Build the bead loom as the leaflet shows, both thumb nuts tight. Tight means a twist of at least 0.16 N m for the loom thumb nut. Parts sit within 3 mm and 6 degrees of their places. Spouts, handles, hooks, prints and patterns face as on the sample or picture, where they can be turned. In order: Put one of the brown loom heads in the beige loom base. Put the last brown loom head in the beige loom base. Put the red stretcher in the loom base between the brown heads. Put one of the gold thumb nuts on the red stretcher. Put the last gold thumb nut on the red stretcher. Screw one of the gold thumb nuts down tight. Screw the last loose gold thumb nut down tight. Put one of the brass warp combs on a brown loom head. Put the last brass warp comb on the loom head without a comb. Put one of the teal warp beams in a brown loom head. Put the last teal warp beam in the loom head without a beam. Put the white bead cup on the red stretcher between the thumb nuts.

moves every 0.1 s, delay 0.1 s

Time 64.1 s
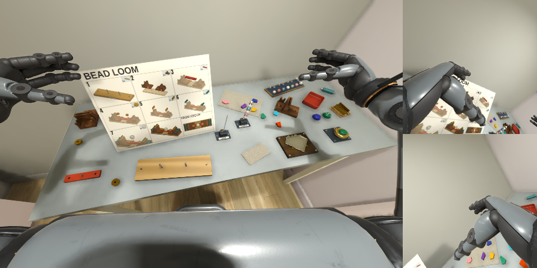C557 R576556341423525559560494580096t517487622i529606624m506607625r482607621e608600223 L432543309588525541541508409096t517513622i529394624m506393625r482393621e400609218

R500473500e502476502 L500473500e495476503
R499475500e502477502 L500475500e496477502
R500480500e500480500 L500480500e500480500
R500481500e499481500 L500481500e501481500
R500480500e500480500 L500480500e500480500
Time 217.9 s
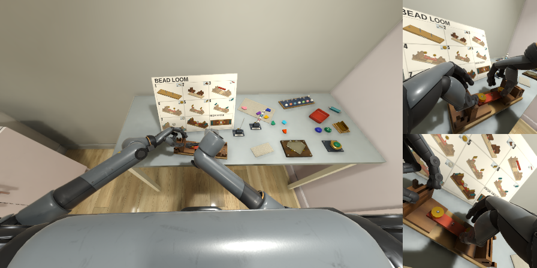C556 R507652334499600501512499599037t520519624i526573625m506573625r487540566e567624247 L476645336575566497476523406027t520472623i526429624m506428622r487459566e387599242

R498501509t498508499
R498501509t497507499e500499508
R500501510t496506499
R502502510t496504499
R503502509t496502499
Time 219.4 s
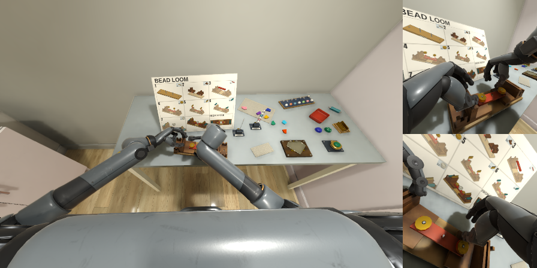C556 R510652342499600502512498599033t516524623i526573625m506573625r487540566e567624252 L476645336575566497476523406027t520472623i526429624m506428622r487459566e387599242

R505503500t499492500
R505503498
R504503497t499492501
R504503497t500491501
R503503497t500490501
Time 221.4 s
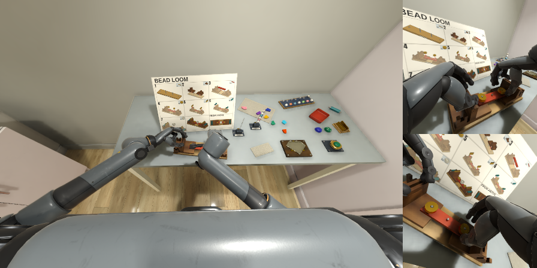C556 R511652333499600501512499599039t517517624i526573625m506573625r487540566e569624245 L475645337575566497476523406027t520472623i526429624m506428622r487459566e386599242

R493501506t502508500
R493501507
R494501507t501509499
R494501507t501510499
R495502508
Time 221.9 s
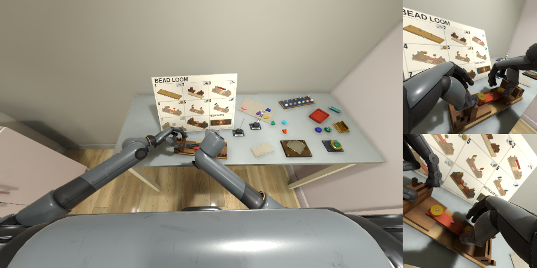C556 R508652334499600501512499599038t518518624i526573625m506573625r487540566e567624247 L475645337575566497476523406027t520472623i526429624m506428622r487459566e387599242

R497502509t500510498
R498501510t499509498
R499501511
R500501511t497508498
R501501511
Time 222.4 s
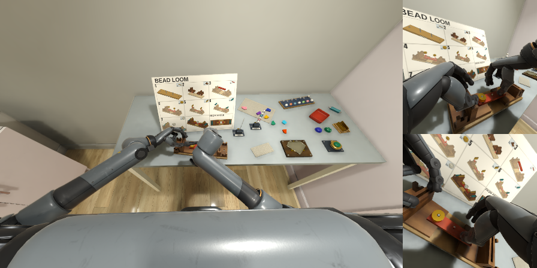C556 R506652336499600501512499599035t520521624i526573625m506573625r487540566e565625249 L476645336575566497476523406027t520472623i526429624m506428622r487459566e387599242

R501501511
R502501510t496505499
R503502508
R505502508t496501500e505499505
R506502508t495501500
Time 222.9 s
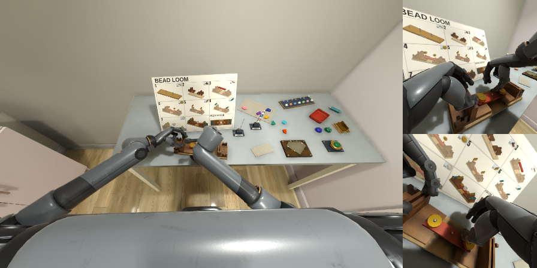C556 R507652339499600501512499599032t519524623i526573625m506573625r487540566e565624252 L476645336575566497476523406027t520472623i526429624m506428622r487459566e387599242

R507502509t495501500
R500502502t494501500
Rt493502499
Rt495497500
Rt497495500
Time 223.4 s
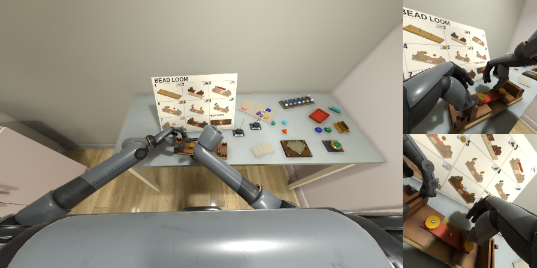C556 R507652340499600502513498599029t516527623i526573625m506573625r487540566e565624252 L476645336575566497476523406027t520472623i526429624m506428622r487459566e387599242

Rt497493500
Rt497492500
R501500501t500496501i500499500
R501494502500499500500t500495501i500498500m500498500
R500489502500497500500t500494502
R500490499500492500500t499494501
R501494495499487500500t500498501
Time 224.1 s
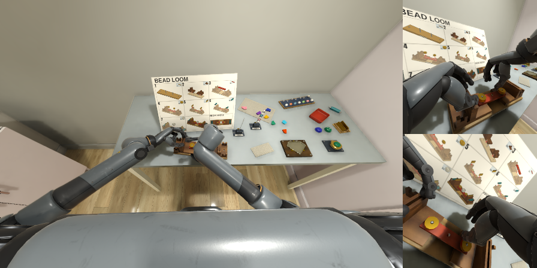C556 R507648339499600502509498600032t516522624i526571625m506571625r487540566e567624252 L475645336575566497476523406027t520472623i526429624m506428622r487459566e386599242

R502497493499483500500t501501500
R503500492499481499500
R503502491499480499500
R502503492499480500500
R502506493499482500500t500501500
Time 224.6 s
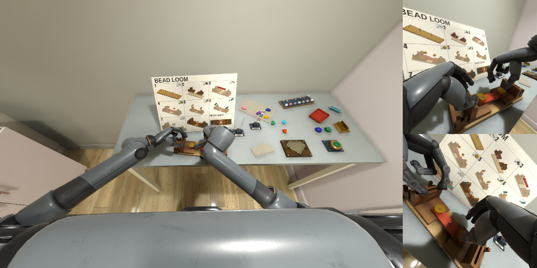C556 R508647333500600501475499597032t517522624i526571625m506571625r487540566e578621249 L475645336575566497476523406027t520472623i526429624m506428622r487459566e386599242

R502509495500486500500e520492498
R500512499500493500500
R499513502499498500500
hold
R499504503
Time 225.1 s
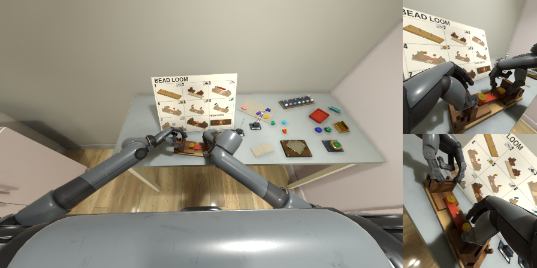C556 R509651331500600501459499591032t517523624i526571625m506571625r487540566e583619248 L475645336575566497476523406027t520472623i526429624m506428622r487459566e386599242

hold
hold
Rt500501499
hold
hold
R498502503
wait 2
Rt500499500i500499500m500499500
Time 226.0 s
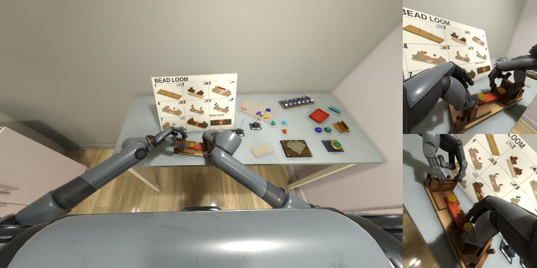C556 R509652331499600501460499591032t517522623i526571625m506571625r487540566e583619248 L475645336575566497476523406027t520472623i526429624m506428622r487459566e386599242

Ri499495500m500495500
hold
R499502502500501500500i499494500m500495500
Ri499494500m500495500
Ri499494500m500495500
R499501503499502500500i499494500m500495500
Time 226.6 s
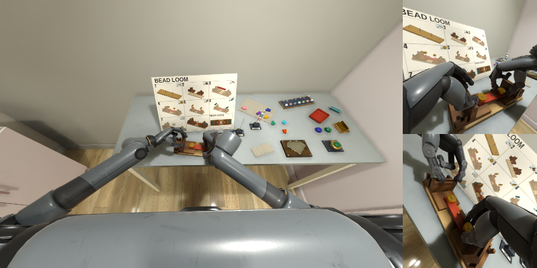C556 R509652331499600501460499592024t516521623i525562625m506562625r487540566e583620248 L475645336575566497476523406027t520472623i526429624m506428622r487459566e386599242

R500501503499508500500i499494500m500495500
R500502503500513500500i500499500m500495500
R500502502500515500500i500500499m500494499
R500502502500516500500t501509499i499493498m500496498
R500502502499517500500t502523494i499486495m500490494r500501498
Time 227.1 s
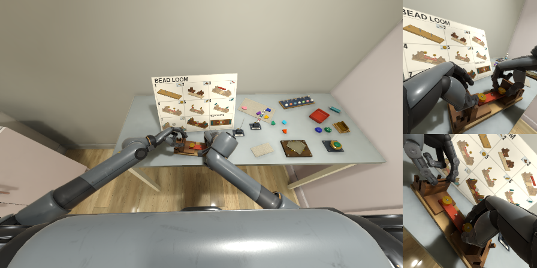C556 R509652331499600501482498598020t516522623i525559625m506558625r487540566e576622245 L476645336575566497476523406027t520472623i526429624m506428622r487459566e387599242

R500502502499517499500t504535488i498480492m500484491r500500497
R500502502500516499500t505537486i498479491m500482490r500500497
R501501502500516500500t506537486i498478491m500480490r500500497
R501502502499517500500t507537485r500500497
R501502502499517499500t508537485m500480489r500500497e485503501
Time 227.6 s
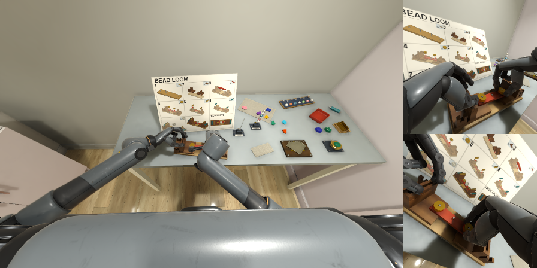C556 R509652331499600501512499599016t513525623i524557625m506558625r487540562e567625243 L476645336575566497476523406027t520472623i526429624m506428622r487459566e387599242

R501502502499517499500t509537485r500500497e491501507
R501502502499516500500e496500511
R501502502499516500500i498478490r500501498e497500513
R501502502499517499500e495500513
R501502502499517499500
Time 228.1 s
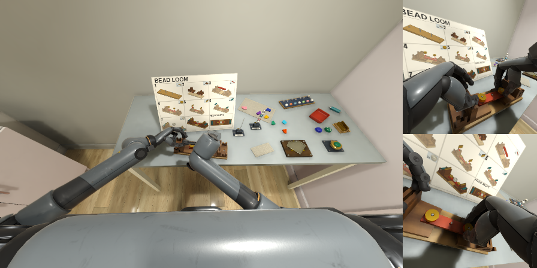C556 R509652331499600501542499591016t513525623i524556625m506558625r487541558e563625248 L475645336575566497476523406027t520472623i526429624m506428622r487459566e387599242

R501502501499516500500t510537485r500501499
R501502501499512500500
R501502501499508499500
R501502501499507499500
R501502501499506500500t511538485r500501499
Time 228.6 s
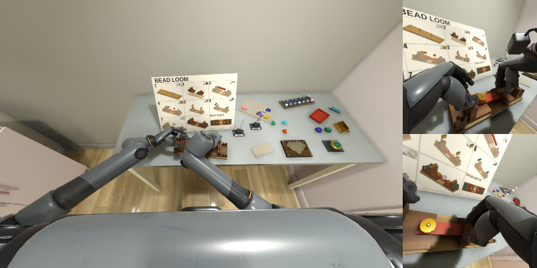C556 R510652331499600502559499581016t513525623i524556625m506558625r487542557e557625249 L476645336575566497476523406027t520472623i526429624m506428622r487459566e387599241

R501502501499506500500
R501502501499506500500
hold
Rt512538484
hold
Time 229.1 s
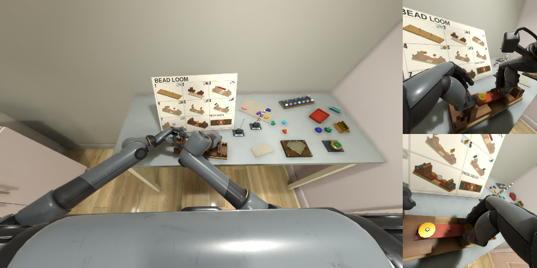C556 R510652331499600502564499577016t514525623i524556625m506558625r486543556e555625249 L476645336575566497476523406027t520472623i526429624m506428622r487459566e387599241

hold
hold
hold
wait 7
R500502502t504520495i499488496m500490496
R499501503500500500500t499500500i500499500m500499500
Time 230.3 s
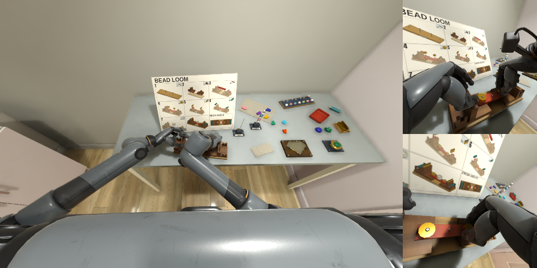C556 R510652331499600502564499577016t517525623i524556625m506559625r486543556e555625249 L476645336575566497476523406027t520472623i526429624m506428622r487459566e387599242

Rt500499500i500501500m500501500
R499502502t500499500i500502500m500501500
Rt501499499i500502499m500502499
Rt501498499i500503499m500502499
Rt500495500i501512499m500510499r500498504
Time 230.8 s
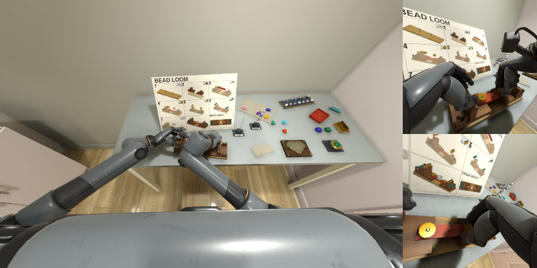C556 R509652331499600502564499577022t517522623i525559625m506562625r486543556e555625249 L475645336575566497476523406027t520472623i526429624m506428622r487459566e386599242

Ri502517499m500511500r500497506
Rt500499501i501511500m500508500r500498507
Rt500503500i500503500r500499506
R500502503500497500500t500504500i500498500r500500504
R500502503500484500500m500502500e521499500
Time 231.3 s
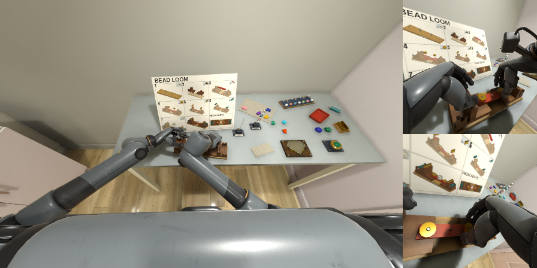C556 R509652331499600502562499578035t517521623i526573625m506571625r487540565e556625249 L476645336575566497476523406027t520472623i526429624m506428622r487459566e387599242

R499502502499470500500r500500501
R499502502499464500500r500500501
R499501502499462500500m500499500e542492501
R499501502499462500500
R499501502499465500500
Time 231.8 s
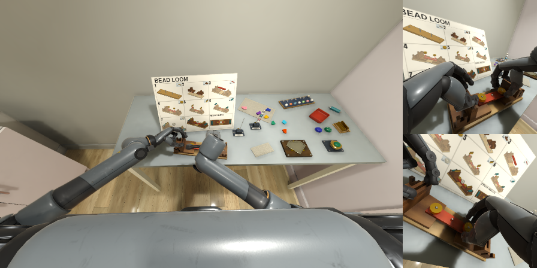C556 R509652331499600501503499600033t517522623i526572624m506572625r487540567e576622249 L475645336575566497476523406027t520472623i526429624m506428622r487459566e386599242

R499501502500478500500
hold
hold
R499502503499500500500
R499502503
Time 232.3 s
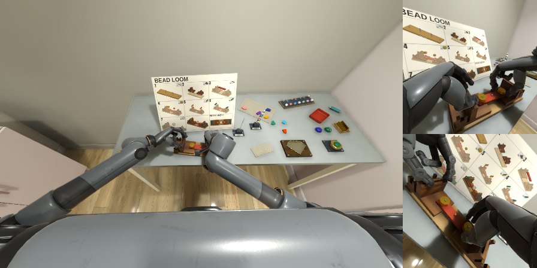C556 R509652330499600501484499599033t517522623i526572624m506571625r487540567e582620250 L475645336575566497476523406027t520472623i526429624m506428622r487459566e387599242

hold
Rt500502500i500498500m500497500
Rt500505500i500496500m500495500
R499502503500501500500i500496500m500495500
Rt500499500i500496500m500495500
Rt500499500i500496500m500495500
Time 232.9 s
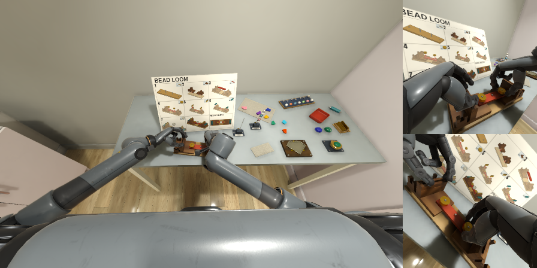C556 R509652331499600501485499599026t517524624i525568624m506566625r487540567e582620250 L475645336575566497476523406027t520472623i526429624m506428622r487459566e386599242

R499501503499501500500i500496500m500495500
R499501503499502500500i500496500m500495500
R499502503500507500500i500496500m500495500
R500502503500513500500i500496500m500495500e489504498
R500501502500516500500i500496500m500499500
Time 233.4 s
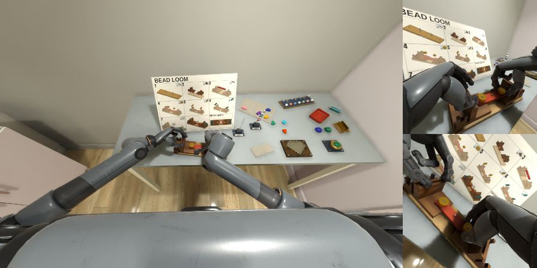C556 R509652331499600501492499600021t517523624i525562624m506559625r487540567e579621250 L475645336575566497476523406027t520472623i526429624m506428622r487459566e386599242

R499502502499516500500i500495500
R499502502499516500500t501509499i500497499m500495498
R500502502500516499500t502523494i499491496m500488494r500500498
R500502502500516499500t504535487i499485493m500481490r500500497
R500502502499516500500t505538484i499482492m500479489r500500497
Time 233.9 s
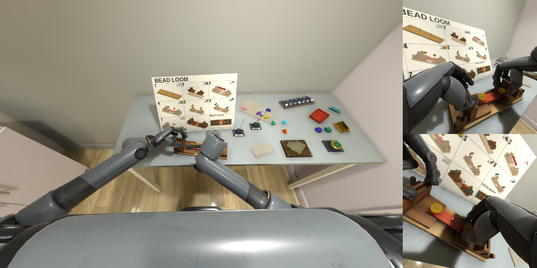C556 R509652331499600501520499598018t516525624i525559624m506560625r487540566e571623248 L475645336575566497476523406027t520472623i526429624m506428622r487459566e387599242

R501501502499516500500r500500497
R501501502500516499500t506533487i499484494m500481490r500500497
R501501502500516499500t507536485i499482493m500479489r500500497
R501501502499516500500t508536485r500500497e485501504
R501502502499516500500t510536485
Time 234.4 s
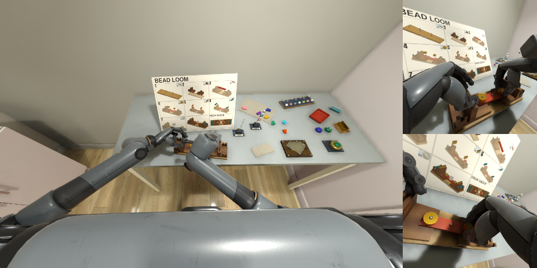C556 R509652331499600501550499587016t512527623i525558624m506560625r487540561e560625249 L476645336575566497476523406027t520472623i526429624m506428622r487459566e387599241

R502502502499515500500i499484493m500478488r500501497
R502501501499510499500
Rt513537485
Rr500501499
R500501502500500500500
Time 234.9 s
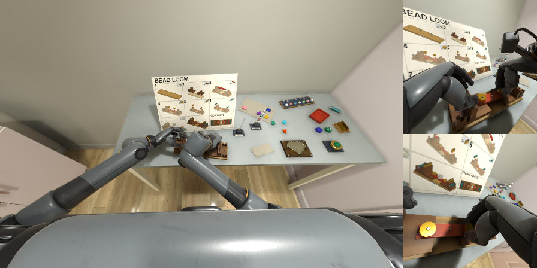C556 R510652331499600501564500577015t511527623i524557624m506560625r487541557e556625249 L476645336575566497476523406027t520473623i526429624m506428622r487459566e387599241

Rt514537484r500501499
hold
hold
hold
R499502503t509523493i499490496m500486493
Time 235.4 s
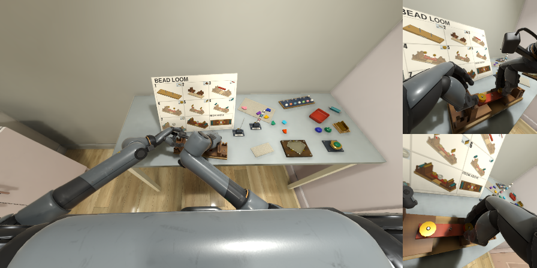C556 R509652331499600502563499577015t512527623i524557624m506560625r486543556e556625249 L476645336575566497476523406027t520473623i526429624m506428622r487459566e387599242

R499502503500500500500t502504499i500498499m500497499
Rt500499500i500501500m500501500
Rt501499500i500502500m500501500
Rt501499500i500502500m500501500
Rt501498500i500503500m500502500
Rt503495500i501509500m500509499r500499503
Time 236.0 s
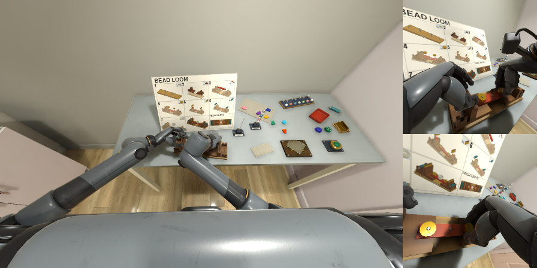C556 R509652331499600502563499577022t511523623i525560624m506563626r486543556e556625250 L475645336575566497476523406027t520473623i526429624m506428622r487459566e386599242

Rt504495500i501512500m500511498r500499505
Rt504499500i501509500m500507499r500500506
Rt503502501i500504501r500499506
R499501503r500499505 L497517498
R499497503 L499506499497500501500
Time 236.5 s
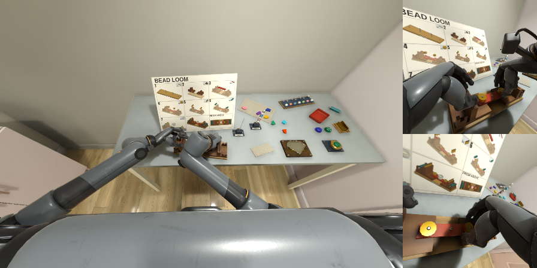C556 R509652331499600502563499577034t516521623i526572625m506571624r487541564e556625250 L475645336575566497476523406027t520473623i526429624m506428622r487459566e387599242

R500492503500500500500 L500494500500500500500
R501482501r500500501 L499483499
R505473496 L496474498499501500500t498504500i500499500r500500501
R516471486 L487470492496503501500
R528475478 L477468488494505501500
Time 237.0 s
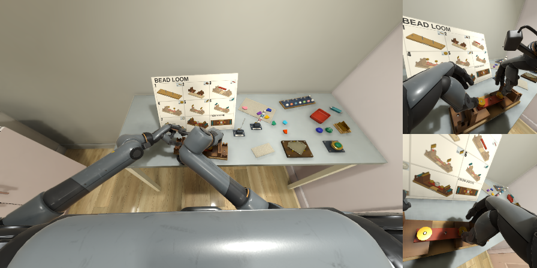C557 R513641328499600502563499577034t517522624i526572625m506572624r487541566e557625248 L473635334574567495475521406034t517478623i526428624m506428624r487459566e383593239

R536484473e528500475 L471468485493506501500
R539494470e527498462 L469470484492506501500
R540504469e523496451 L468472483492507501500
R537512471e525491451 L468473482492507501500
R529521477 L470476483493506500500e496484483
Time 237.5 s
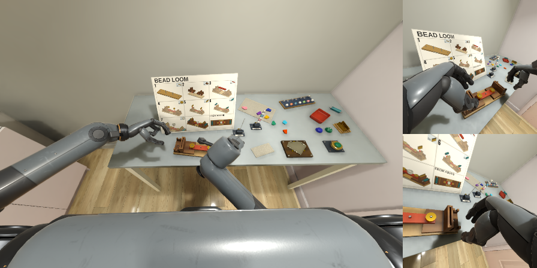C557 R533639313499600502563499577034t517522624i526572625m506572624r487541566e570623227 L456619325571567478464507407034t517479623i526428624m506428624r487459567e373572234

R519526485 L474482487495504500500e499492484
R511524493499499500500 L480491491497503500500e500496488
R504518498 L486498494498502500500
R501510499 L493501497
R500503500
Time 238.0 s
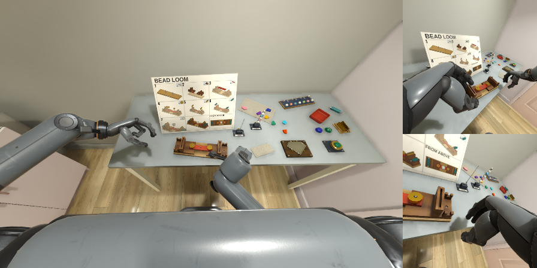C557 R538650308499600501563500578034t517522624i526572625m506572624r487541566e577620218 L447614319570566471460502408034t517479623i526428624m506428624r487459567e373569228

hold
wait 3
R500500499
R501499497 L499501500
hold
hold
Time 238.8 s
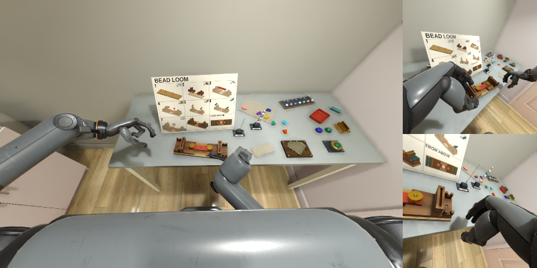C557 R538649308499600501563500578034t517522624i526572625m506572624r487541566e577619217 L446614319570566471460502408034t517479623i526428624m506428624r487459567e373569228

R500500500
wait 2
Rt500498500i500503501m500497499
Rt500489501i501513502m500485490
Rt500476501i502524501m500476474
Rt500471498i502525498m500479463
Rt501477496i502520496m500488467
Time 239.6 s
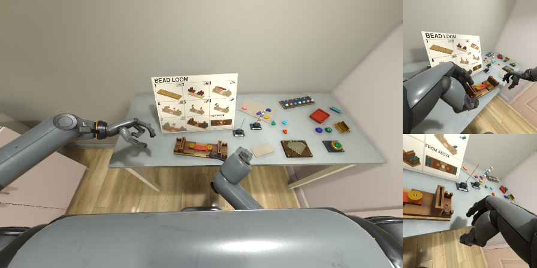C557 R538649308499600501563500578050t516504626i528591627m506551605r487541566e577619217 L446614319570566471460502408034t517479623i526428624m506428624r487459567e373569228

hold
Rm500498492
Rt500498500i500501500m500500494
hold
hold
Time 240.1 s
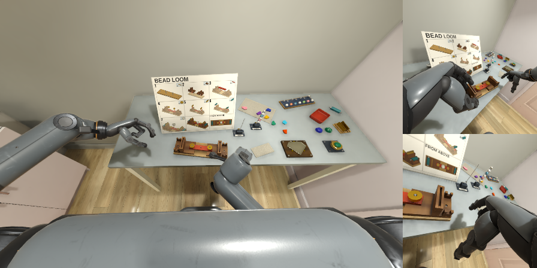C557 R538649308499600501563500578071t517487622i529606623m506544577r487541566e577619217 L446614319570566471460502408034t517479623i526428624m506428624r487459567e373569228

hold
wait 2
R500498500 L500498500
R500492500e500492500 L500492500e500492501
R500483500e500483500 L500484500e500483501
R500477500e500478500 L500477500e500478500
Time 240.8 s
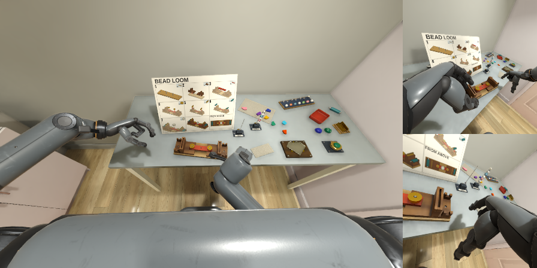C557 R538649308499600501563500578071t517487622i529605624m506544575r487541566e577619217 L446614319570565471460502408034t517479623i526428624m506428624r487459567e373569228

R500474500e499479501 L500473500e500477500
R500476500e499480500 L501475500e500477500
R500478500e500480500 L500478500e500479500
R500480500e500480500 L500480500e500480500
R500482500e500479499 L500482500e500481500
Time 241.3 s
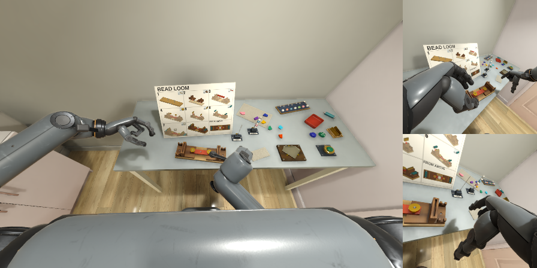C557 R538647308499600501563500578071t517487622i529605624m506544575r487541566e577620218 L446612320570566471460502408034t517479623i526428624m506428624r487459567e373569228

R500488500e501480498 L500488500e501484501
hold
hold
hold
hold
